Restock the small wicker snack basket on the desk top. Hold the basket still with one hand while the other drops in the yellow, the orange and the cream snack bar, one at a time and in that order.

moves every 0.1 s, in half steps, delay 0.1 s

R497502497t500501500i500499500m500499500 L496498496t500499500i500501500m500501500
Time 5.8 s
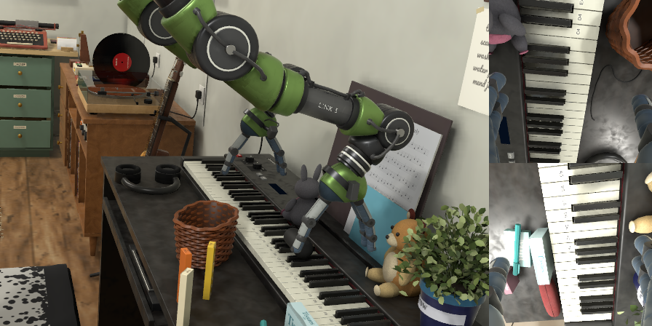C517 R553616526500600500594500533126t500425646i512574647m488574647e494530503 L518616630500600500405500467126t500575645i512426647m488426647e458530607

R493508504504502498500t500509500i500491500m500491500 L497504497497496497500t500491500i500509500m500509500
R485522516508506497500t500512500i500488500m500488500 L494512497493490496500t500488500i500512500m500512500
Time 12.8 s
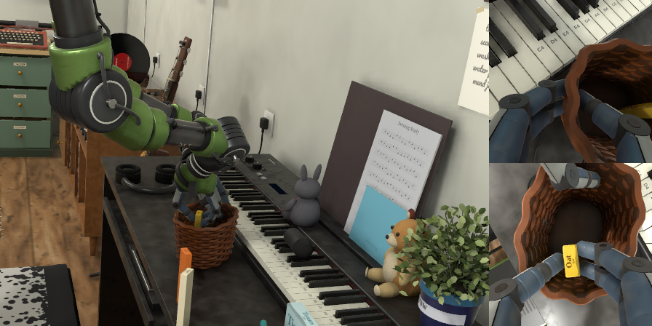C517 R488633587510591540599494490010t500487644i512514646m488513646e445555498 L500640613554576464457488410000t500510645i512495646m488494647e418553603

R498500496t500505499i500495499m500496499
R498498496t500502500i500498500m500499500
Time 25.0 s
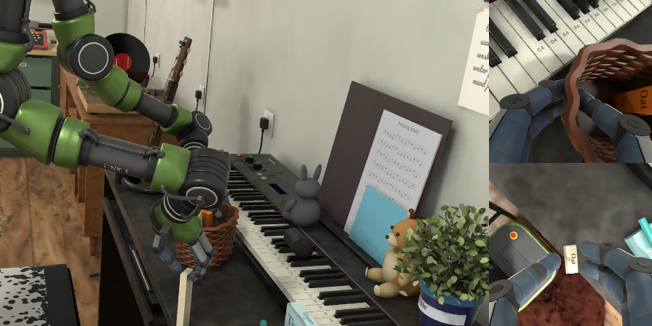C517 R487632518519591536594494465018t500482645i512517646m488517647e412555482 L500640613554576464457488410000t500509645i512495647m488494647e418552604

R500520494t500502500i500497500m500496500
Rt500504500i500496500m500496500
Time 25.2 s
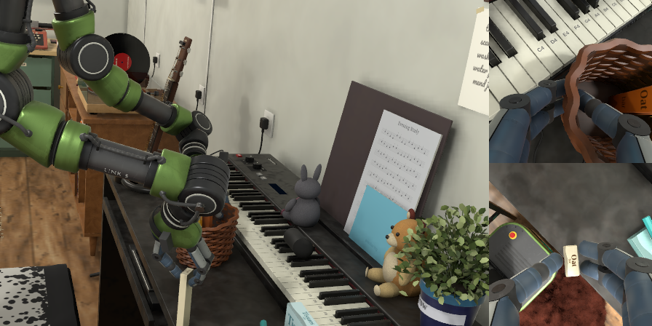C517 R487634518519591536594494465016t500484645i512516646m488516646e413555482 L500640613554576464457488410000t500509645i512495647m488494647e418552604

Rt500503501m500496501
Rt500499500i500501500m500499500
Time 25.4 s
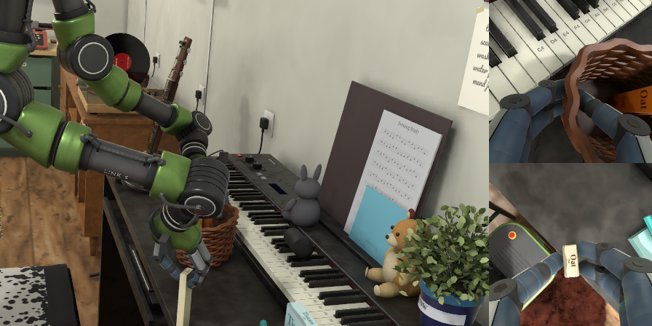C517 R487635518519591536594494465013t500485645i512515646m488514646e413555482 L500640613554576464457488410000t500509645i512495647m488494647e418552604

Rt500503499i500498499m500497499
Rt500507497i500495498m500494497
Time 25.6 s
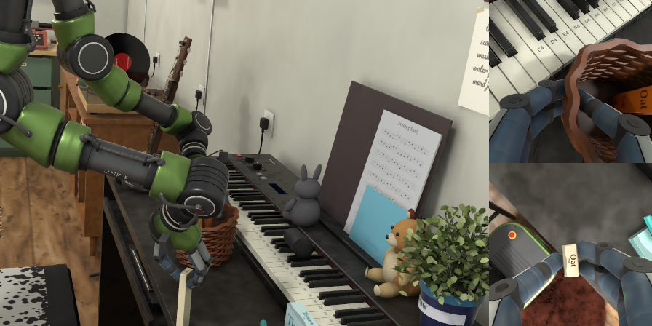C517 R487635517519591536594494465013t500485646i512515646m488514647e413555482 L500640613554576464457488410000t500509645i512495647m488494647e418552604

Rt500509496i500494498m500494497
Ri500494498
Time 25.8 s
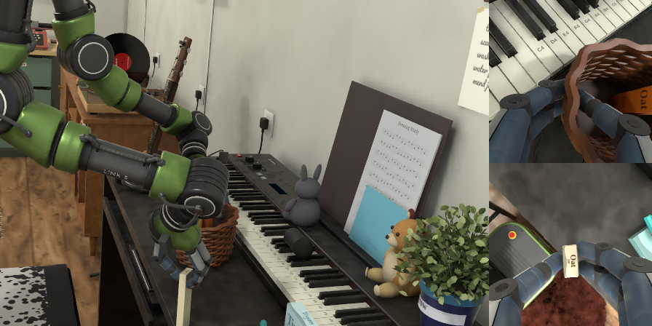C517 R487635517519591536594494465010t500486645i512514646m488513646e413555482 L500640613554576464457488410000t500509645i512495647m488494647e418552604

R501486501t500508497i500493498m500493498
R503456514
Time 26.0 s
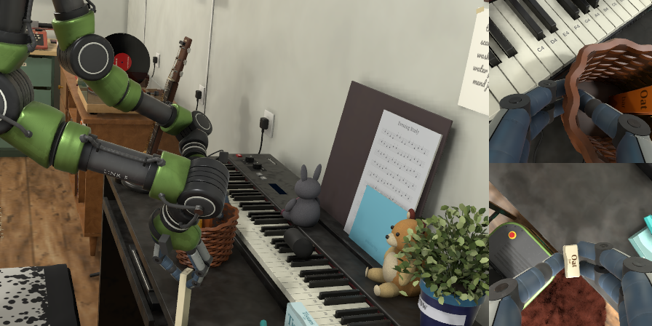C517 R487635517519591536594494465010t500487644i512514646m488513646e413555482 L500640613554576464457488410000t500509645i512495647m488494647e418552604

R505426538500498500500
R509408566
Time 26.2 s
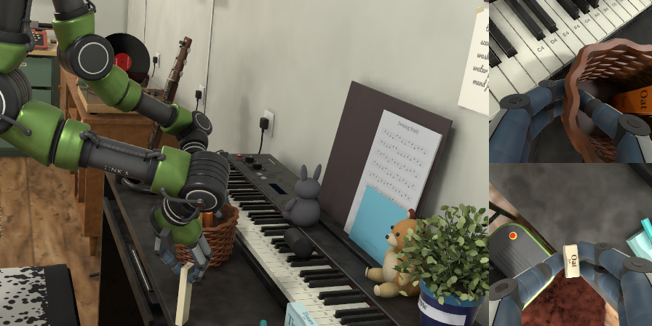C517 R487631519519591536594494465010t500487644i512514646m488513646e412555482 L500640613554576464457488410000t500509645i512495647m488494647e418552604

R510402592501496501500
R512400607501496501500
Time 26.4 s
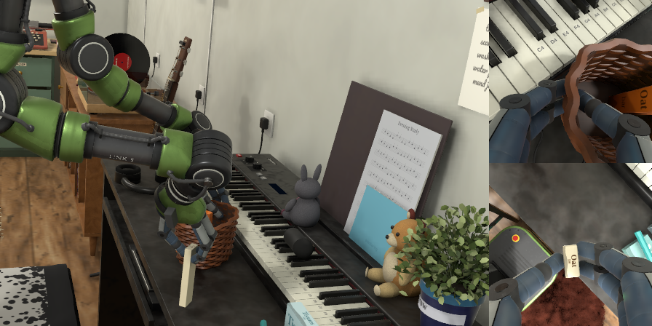C517 R488625523519591536594494466010t500487645i512514646m488513646e412555480 L500640613554576464457488410000t500509645i512495647m488494647e418552604

R510402614
R512404618503496500500
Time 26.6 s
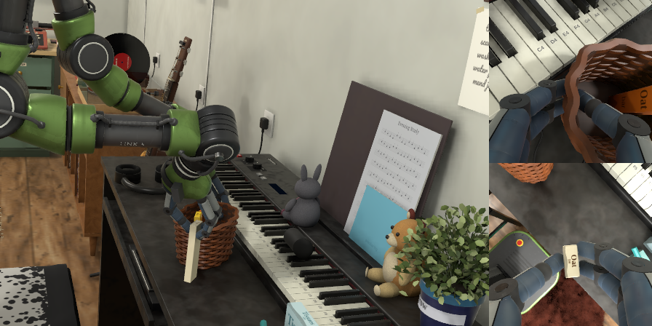C517 R489615534518592536594494467010t500487645i512514646m488513646e414555478 L500640613554576464457488410000t500509645i512495647m488494647e418552604

R511408620503496500500
R512410624503494500500
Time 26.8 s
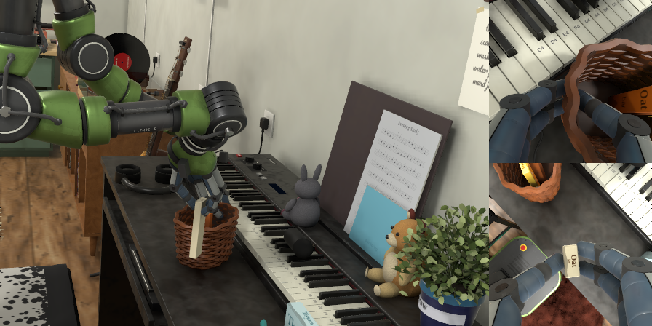C517 R490607544518592536594494468010t500487645i512514646m488513646e418556478 L500640613554576464457488410000t500509645i512495647m488494647e418552604

R512416627
R514422631501494501500
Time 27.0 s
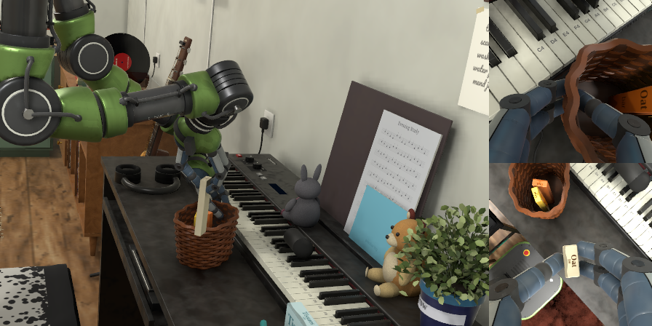C517 R491599555518591536595494469010t500487645i512514646m488513646e424557479 L500640613554576464457488410000t500509645i512495647m488494647e418552604

R514434637
R514450642501496501500
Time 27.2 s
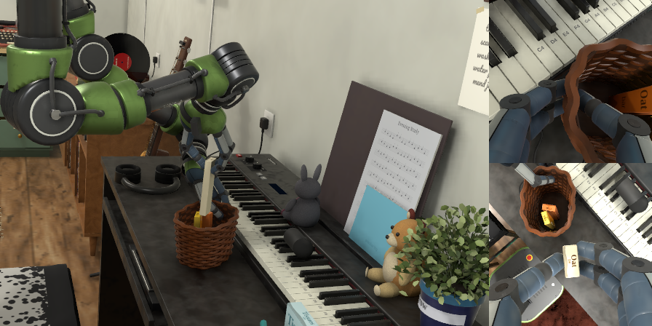C517 R492593566517592536595494470010t500487645i512514646m488513646e431557483 L500640613554576464457488410000t500509645i512495647m488494647e418552604

R513482641503496500500
R514518637503496500500
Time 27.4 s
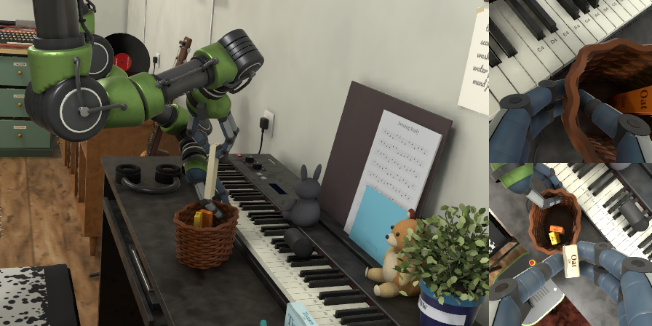C517 R494589578516592536596494471010t500487645i512514646m488513646e438556489 L500640613554576464457488410000t500509645i512495647m488494647e418553604

R510562614503496500500
R508604579501496499500
